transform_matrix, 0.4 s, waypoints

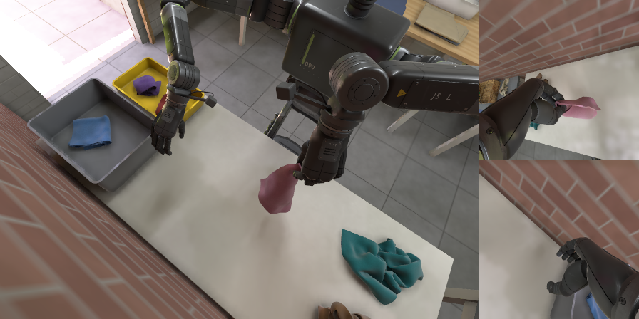R 524 -249 213, 10 2 -99, 98 16 10, 60, tips 15 9 124, 21 84 125, 4 84 125, -13 85 122, -28 86 109. L 450 121 422, -22 -12 -97, -85 -47 25, 0, tips 22 -47 121, 24 -59 127, 4 -50 123, -13 -49 122, -27 -52 109. Base. Camera 719 106 892, -38 -20 -90, -60 80 7
right matrix: -0.158 0.982 0.100 0.524 0.987 0.158 0.016 -0.249 0.000 0.101 -0.995 0.213; gripper: 0.060; thumb: 0.015 0.009 0.124; index: 0.021 0.084 0.125; middle: 0.004 0.084 0.125; ring: -0.013 0.085 0.122; little: -0.028 0.086 0.109
left matrix: 0.484 -0.848 -0.218 0.450 -0.875 -0.468 -0.120 0.121 0.000 0.249 -0.969 0.422; gripper: 0.000; thumb: 0.022 -0.047 0.121; index: 0.024 -0.059 0.127; middle: 0.004 -0.050 0.123; ring: -0.013 -0.049 0.122; little: -0.027 -0.052 0.109
base: 0.000 0.000 0.000

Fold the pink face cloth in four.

right matrix: -0.158 0.982 0.099 0.524 0.987 0.158 0.017 -0.249 0.001 0.101 -0.995 0.213
left matrix: 0.484 -0.848 -0.218 0.450 -0.875 -0.469 -0.119 0.121 -0.001 0.249 -0.969 0.422; thumb: 0.019 -0.070 0.108; index: 0.020 -0.036 0.117; middle: 0.005 -0.046 0.120; ring: -0.013 -0.050 0.122
